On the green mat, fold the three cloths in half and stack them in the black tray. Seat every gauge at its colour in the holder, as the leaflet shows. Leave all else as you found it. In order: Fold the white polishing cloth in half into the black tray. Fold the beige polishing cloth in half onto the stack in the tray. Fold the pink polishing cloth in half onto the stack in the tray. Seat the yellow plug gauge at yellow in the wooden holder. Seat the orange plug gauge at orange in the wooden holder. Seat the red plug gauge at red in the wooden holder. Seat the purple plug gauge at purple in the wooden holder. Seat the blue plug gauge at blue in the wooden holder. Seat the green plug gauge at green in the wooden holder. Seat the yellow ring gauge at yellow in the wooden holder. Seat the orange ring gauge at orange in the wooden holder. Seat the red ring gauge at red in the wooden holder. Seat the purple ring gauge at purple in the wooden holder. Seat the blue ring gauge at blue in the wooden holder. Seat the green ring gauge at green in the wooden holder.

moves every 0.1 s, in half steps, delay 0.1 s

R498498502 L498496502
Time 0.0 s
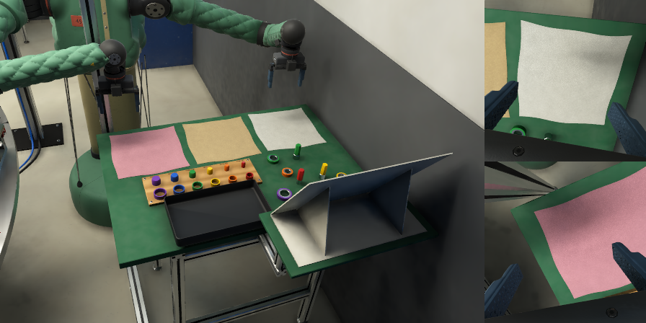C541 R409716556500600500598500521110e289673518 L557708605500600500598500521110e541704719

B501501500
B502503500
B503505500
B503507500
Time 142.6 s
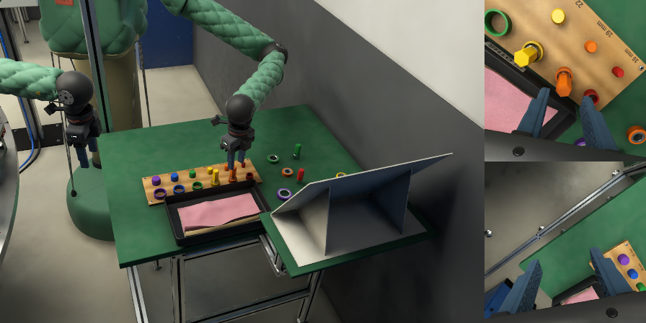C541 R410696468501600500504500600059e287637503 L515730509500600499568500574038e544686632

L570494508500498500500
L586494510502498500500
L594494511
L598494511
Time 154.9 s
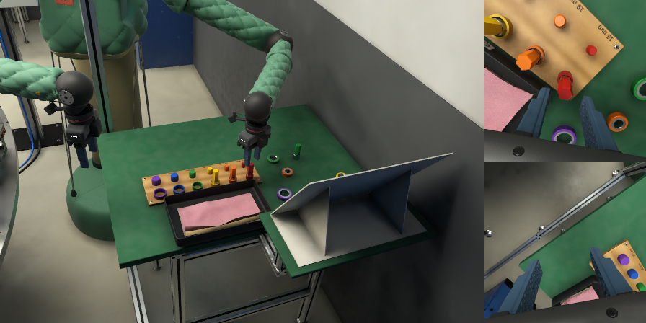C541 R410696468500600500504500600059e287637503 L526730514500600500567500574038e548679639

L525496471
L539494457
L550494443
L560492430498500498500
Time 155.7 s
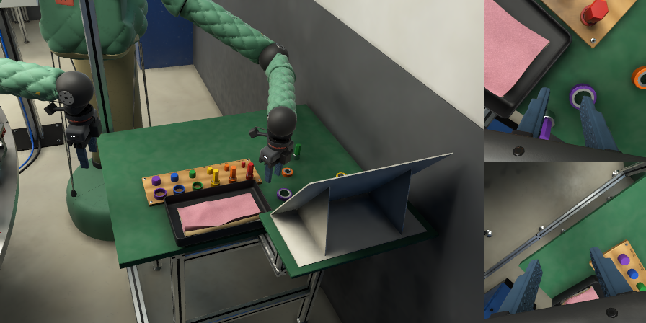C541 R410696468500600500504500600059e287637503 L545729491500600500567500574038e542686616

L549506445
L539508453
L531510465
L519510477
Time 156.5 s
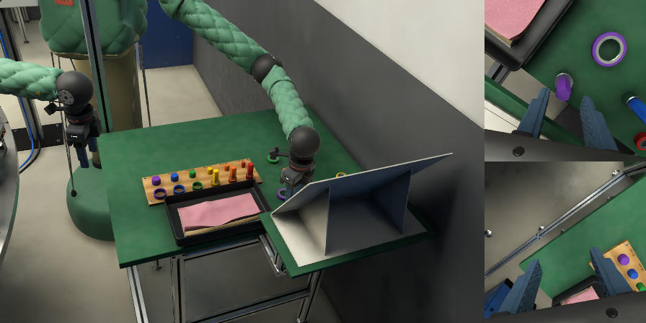C541 R410696468500600500504500600059e287637503 L557733477500600500567500574038e536688602

L498496502
hold
L498498502
L498500502
L496506502
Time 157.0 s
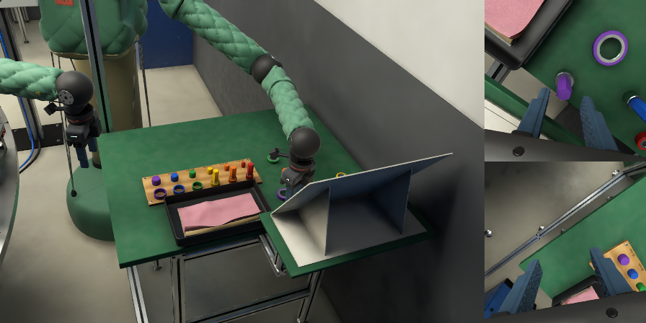C541 R410696468500600500504500600059e287637503 L557734477500600500567500574038e536688602

L496514502
L496520502
L498524502
L498526502500500500497
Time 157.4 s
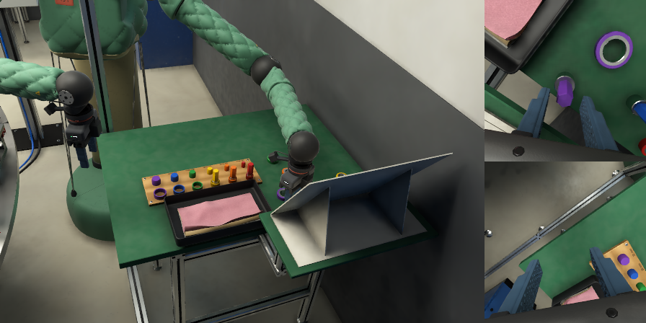C541 R410696468500600500504500600059e287637503 L557738477500600500567500574038e535690602

L498526502
L498522502
L498516502500500500495
L498508502
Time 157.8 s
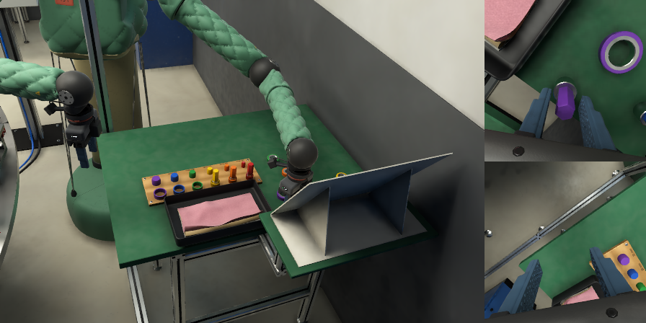C541 R410696468500600500504500600059e287637503 L557744477500600500567500574030e534691602

L498502502
hold
L498496502500500500490
hold
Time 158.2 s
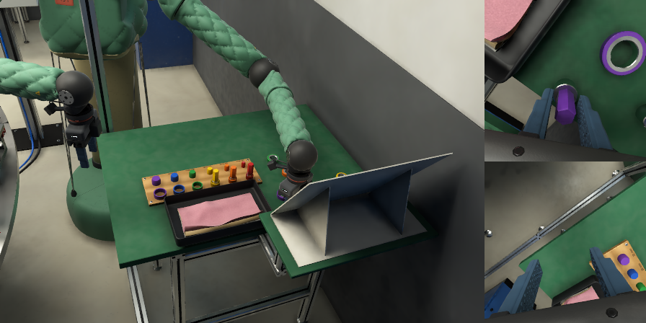C541 R410696468500600500504500600059e287637503 L557744476500600500568500574021e534692602

L498496502500500500490
L498496504498500500490
L498496504498500500490
hold
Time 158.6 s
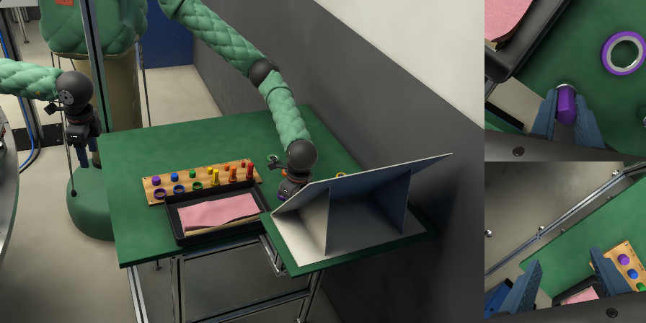C541 R410696468500600500504500600059e287637503 L557744477500600500568500574020e534692603

L498496502
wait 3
L498488502
L498480502
L498466502
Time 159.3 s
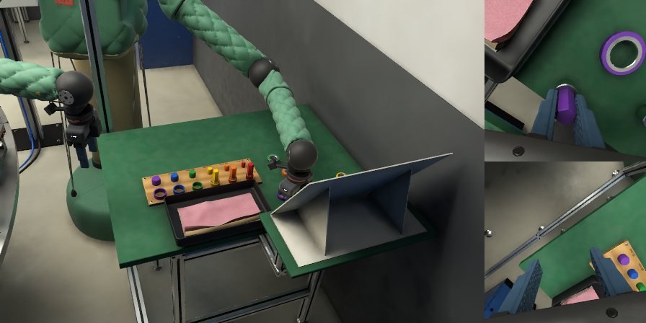C541 R410696468500600500504500600059e287637503 L557743477500600500568500574020e535691602

L498454502
L498440504
L498432504
L494430502
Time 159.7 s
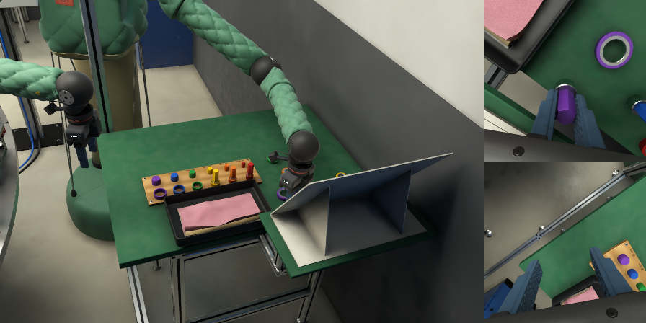C541 R410696468500600500504500600059e286637503 L557733477500600500568500574020e536688603

L486436502
L468446505
L450458507
L426474510e492508490
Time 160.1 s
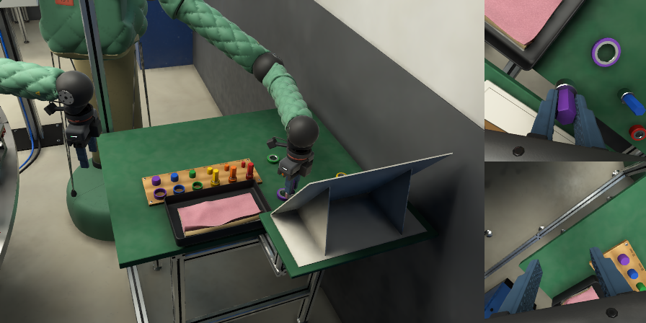C541 R410696468500600500504500600059e287637503 L551723477500600499568500574020e537686603

L410486512e490514492
L396492513
L392494513
L392496513
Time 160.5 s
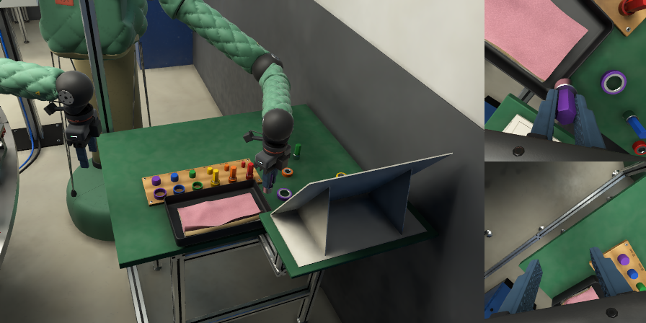C541 R409696468500600500504500600059e287637503 L532721479500600499568500574020e536689605

L390496513e492504484
L390494513e493498480
L394492513e489504478
L392496513e489502472
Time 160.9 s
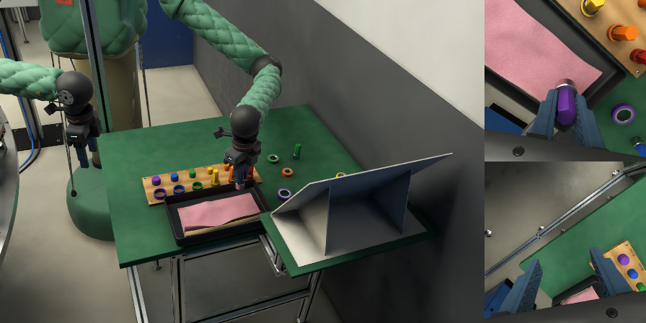C541 R410696468500600500504500600059e287637503 L510721482500600499567500574020e536690604

L390496513e489502470
L394496513e481510467
L392496513e483502462
L392494513e481502461
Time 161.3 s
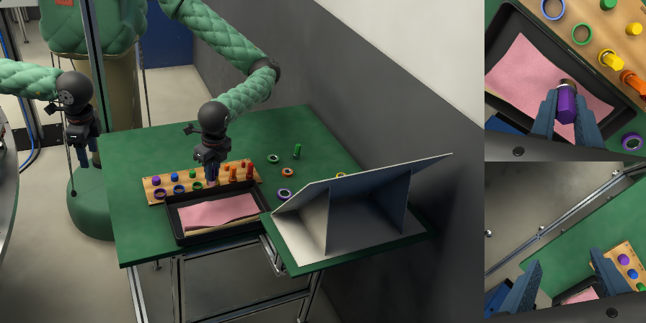C541 R410696468500600500504500600059e287637503 L488721484500600500568500574020e534690600

L392494513e475510457
L394498513e477504455
L396498511e475504453
L410500510e469516457
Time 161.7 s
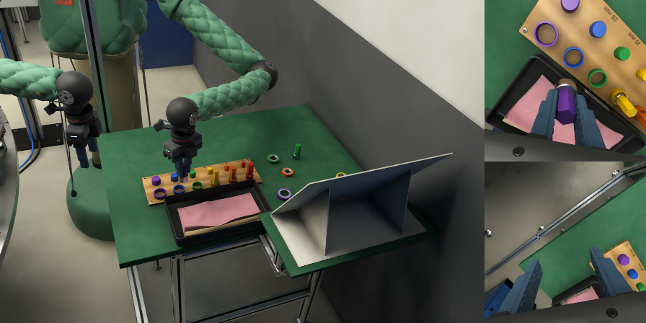C541 R409696468500600500504500600059e287637503 L467721486500600500567500574020e531690593

L424508510e465528465
L444516510
L460524507
L478528505
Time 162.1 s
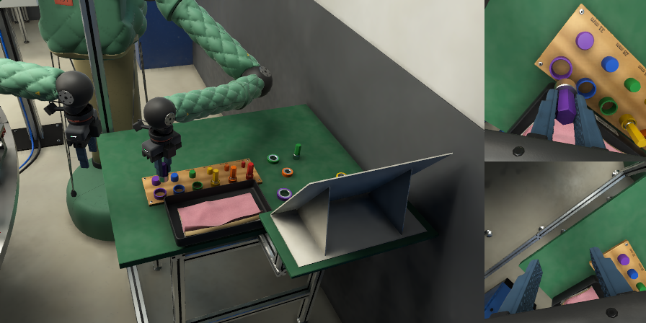C541 R410696468500600500504500600059e287637503 L454726488500600500568500574020e526694589

L490530502
L494526502
L496522502
L498514502
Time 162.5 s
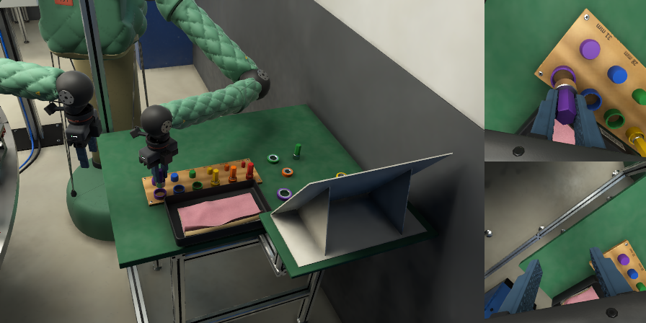C541 R410696468500600500504500600059e287637503 L453732488500600500568500574020e525697590

L498508502
L498502502
hold
hold
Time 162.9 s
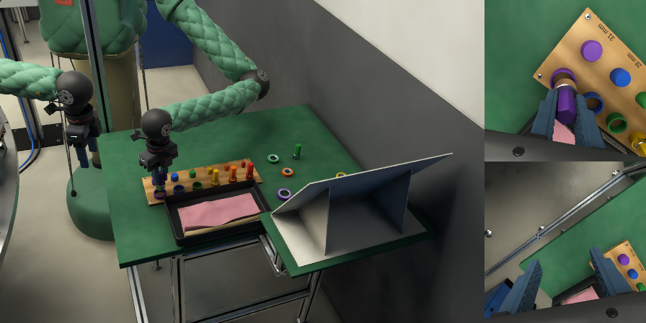C541 R410696468500600500504500600059e287637503 L453733488500600500568500574020e525697590

hold
hold
hold
L498496500
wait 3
L498496500
L496498500
L496502500
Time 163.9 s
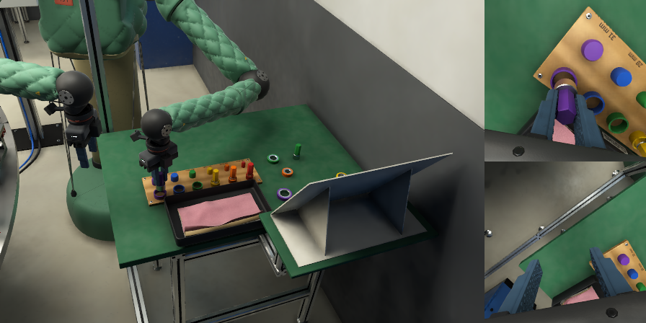C541 R410696468500600500504500600059e287637503 L453734488500600500568500574020e525697590

L496504500
L496506500
L494506500
L496508500
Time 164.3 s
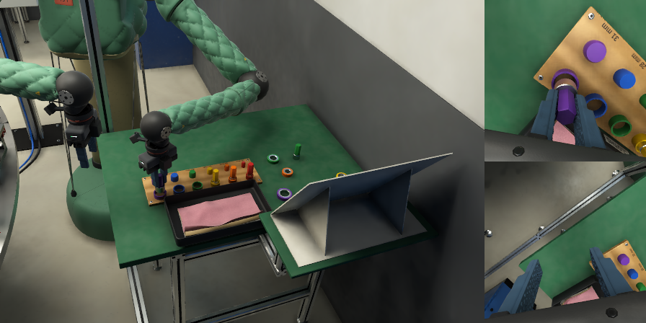C541 R410696468500600500504500600059e287637503 L453736487500600500568500574020e524698590

L498506500
L498506502
L498504502
L498506502
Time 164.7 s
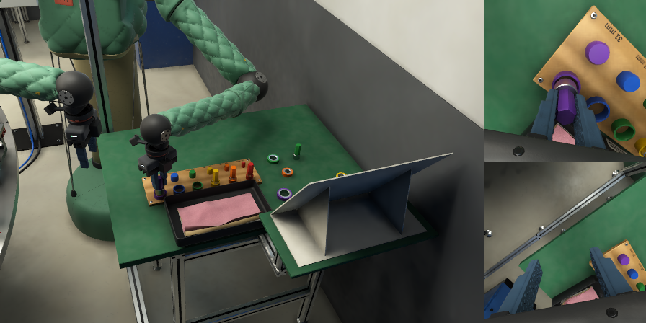C541 R410696468500600500504500600059e287637503 L453738487500600500568500574020e524699590

L498506502
L498506502
L498506502
L498506502
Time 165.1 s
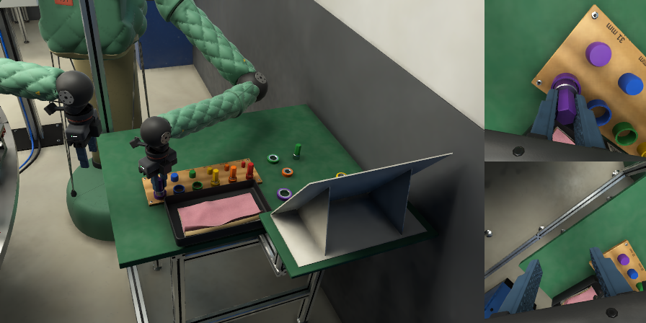C541 R410696468500600500504500600059e287637503 L453740487500600500568500574020e524700591

L498506502
L498506502
L498506502
L498506502
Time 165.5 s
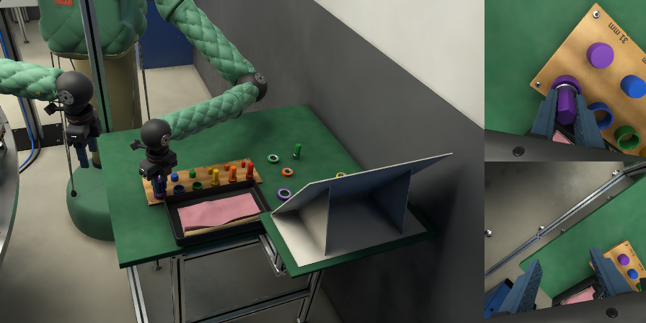C541 R410696468500600500504500600059e287637503 L453741487500600500568500574020e523700591

L498508502
L498496502
hold
hold
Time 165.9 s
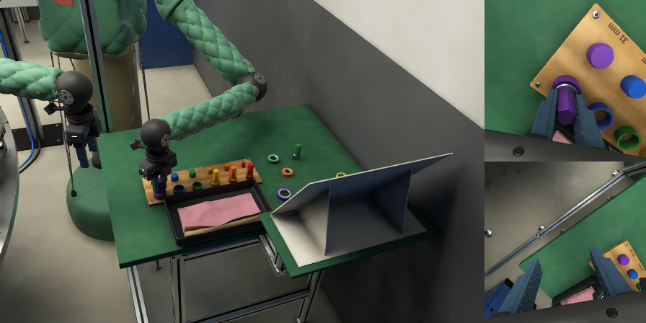C541 R410697468500600500504500600059e287637503 L453741487500600500568500574020e523700591

hold
hold
hold
hold
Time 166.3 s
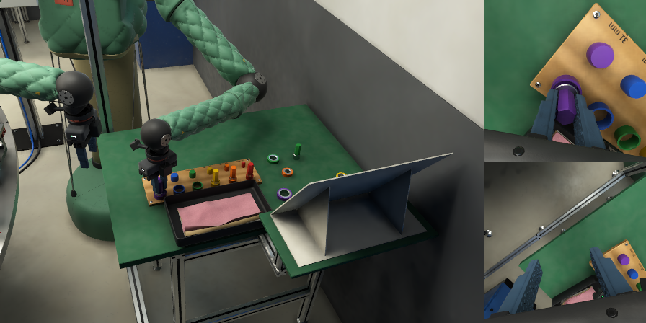C541 R409696468501600500504500600059e287637503 L452741487500600500568500574020e523700591

hold
L498496500500500500513
hold
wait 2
L498496502500500498505
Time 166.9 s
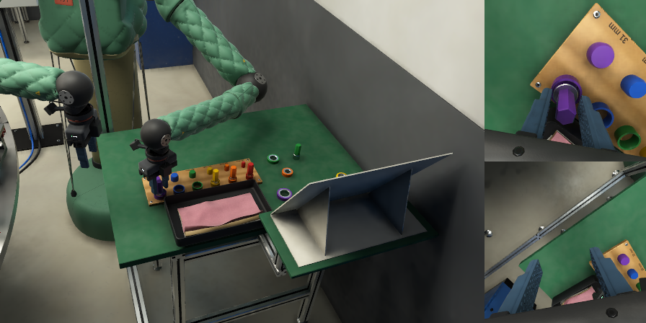C541 R410696468500600500504500600059e287637503 L452741487500600500568500574033e523700591

L500494502
L498488502
L498476502
L498464502
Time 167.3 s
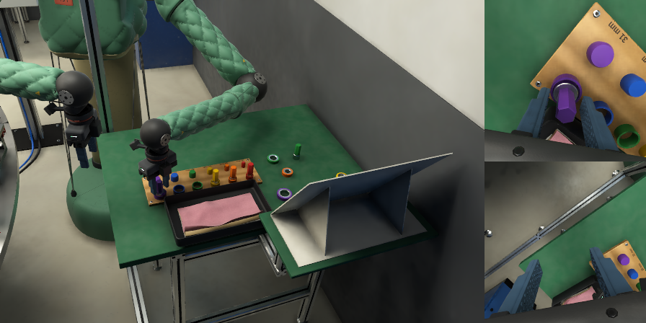C541 R410696468500600500504500600059e287637503 L452740487500600500568500574038e523700590

L500454502
L498452502
L498462502
L498474502
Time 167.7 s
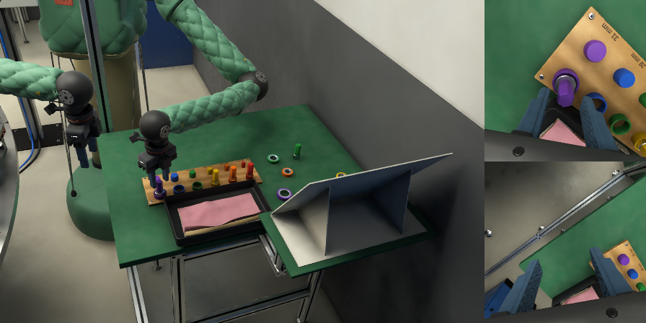C541 R410696468500600500504500600059e287637503 L453731487501600500568500574038e524697589

L498486502
hold
hold
hold
L506498502
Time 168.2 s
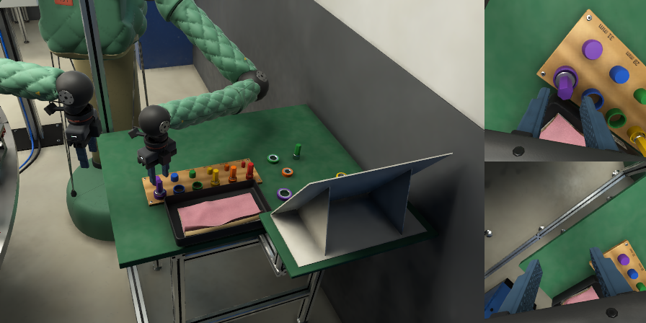C541 R410696468500600500504500600059e287637503 L453730487501600500568500574038e524697589

L518496504
L538496505
L554496507
L576496510
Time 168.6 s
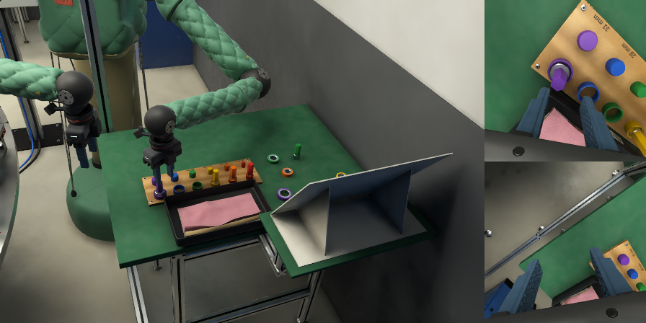C541 R410696468501600500504500600059e287637503 L460730488501600500568500574038e528695592

L592496511
L600496511500498500500
L602494511
L604496511e533464537
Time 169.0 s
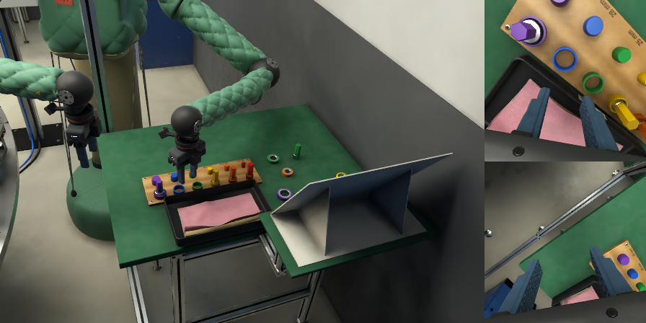C541 R410696468500600500504500600059e287637503 L483730490500600500567500574038e536688602

L606494511500500500500e531462535
L604494511e527466531
L604496511
L604496511
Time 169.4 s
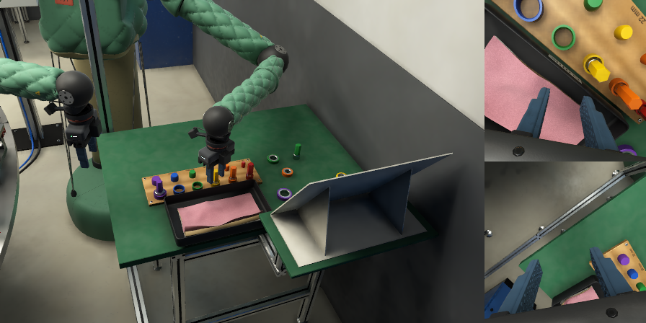C541 R410696468500600500504500600059e287637503 L502730491500600500567500574038e543679611

L606494511
L604494511
L604496513
L602494511
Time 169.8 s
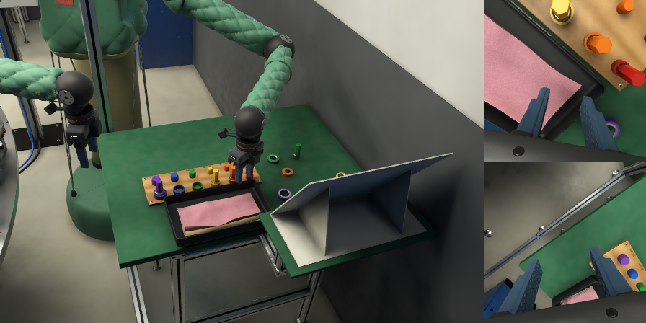C541 R410696468500600500504500600059e287637503 L524730493500600500567500574038e548673618

L606494511
L604494511
L606494511
L602494511
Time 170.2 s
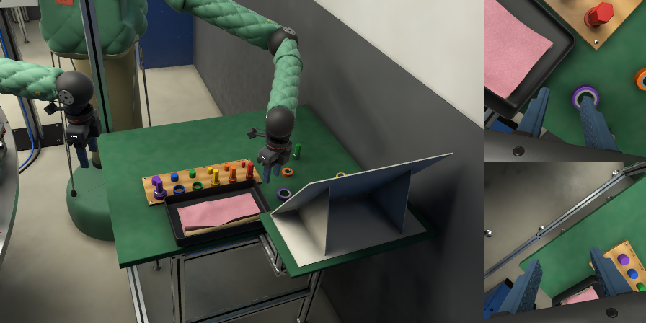C541 R410696468500600500504500600059e287637503 L546729495500600500567500574038e550668622

L602496513
L594500511
L586502512e496504482
L578506510e493508478
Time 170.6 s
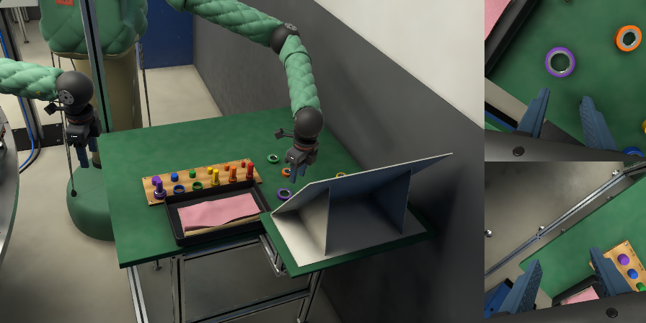C541 R410696468500600500504500600059e287637503 L566730496500600500567500574038e551665623

L568508508e491512476
L550510507
L536508505
L522506505
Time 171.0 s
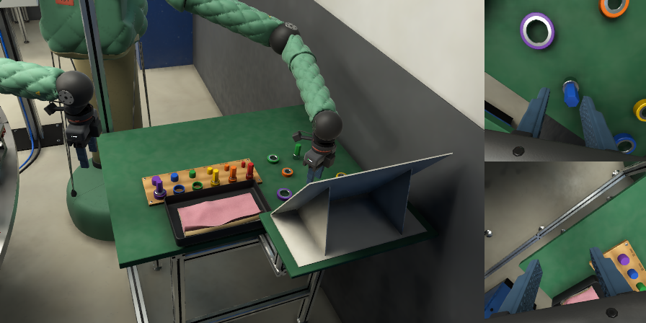C541 R410696468500600500504500600059e286637503 L577733497500600500567500574038e551665622

L512502504
L506500504
hold
hold
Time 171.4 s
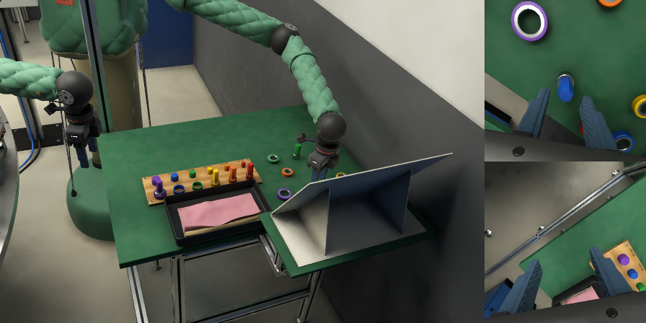C541 R410696468500600500504500600059e286637503 L580734498500600500567500574038e551665622

hold
L498498502
L498504502
L498512502
L500520502
L500524502
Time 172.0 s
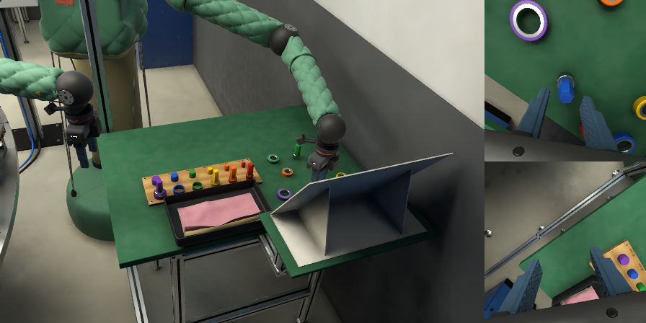C541 R410696468500600500504500600059e286637503 L579736498500600500567500574038e550667621

L500526502498500500497
L498524504
L498522504
L498516504500500500495
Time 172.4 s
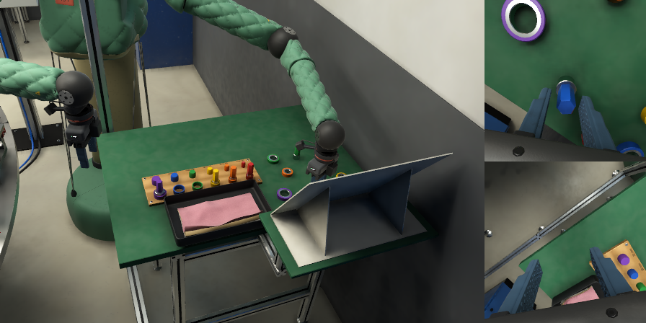C541 R410696468500600500504500600059e286637503 L580742498500600500567500574035e550669621

L498510502
hold
hold
L498494502500500500489
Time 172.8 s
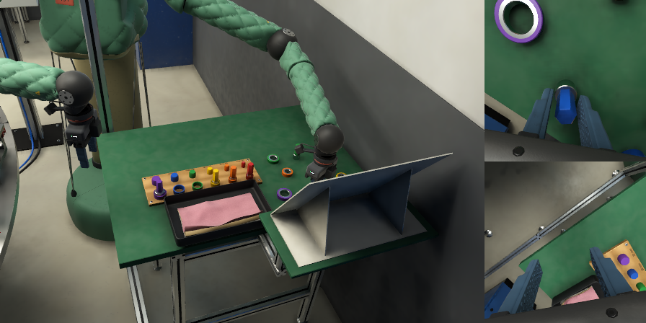C541 R410696468500600500504500600059e286637503 L580744498500600500567500574030e549670621

hold
hold
L498496504500500500490
L498496504500500500490
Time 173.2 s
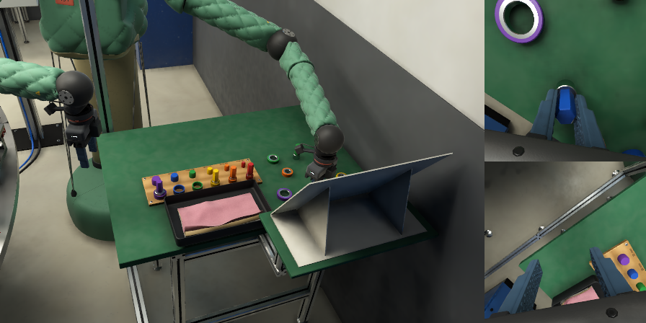C541 R410696468500600500504500600059e286637503 L580744498499600500567500574020e549670620

L498496502500500500490
hold
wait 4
L500490504
L500482504
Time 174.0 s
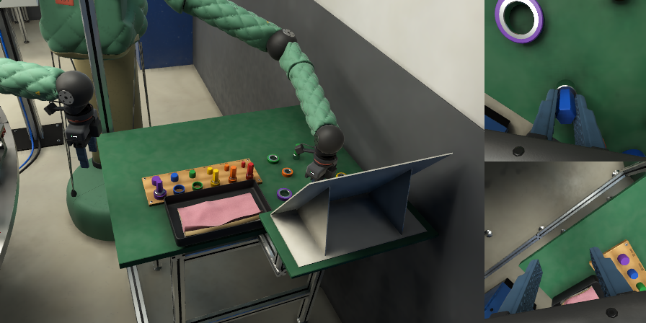C541 R410696468500600500504500600059e286637503 L580744498499600500567500574020e549670620

L498466502
L496454502
L498440502
L500432502
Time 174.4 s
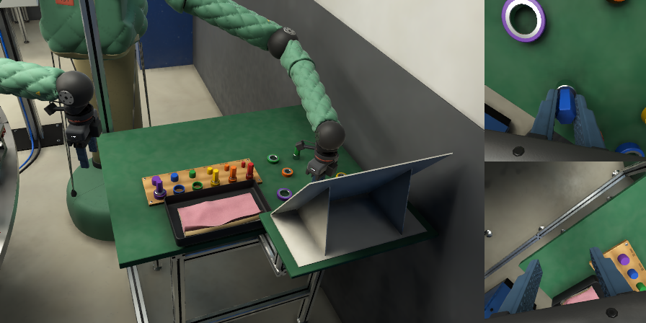C541 R410696468500600500504500600059e286637503 L579738498499600500567500574020e550667621

L494430502
L486434502
L470446503
L452458501
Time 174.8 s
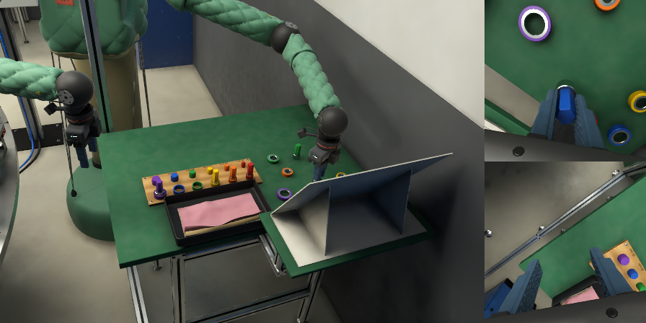C541 R410696468500600500504500600059e286637503 L578726497499600500567500574020e552663623

L430472500
L412484498e496510488
L400492497
L394494497
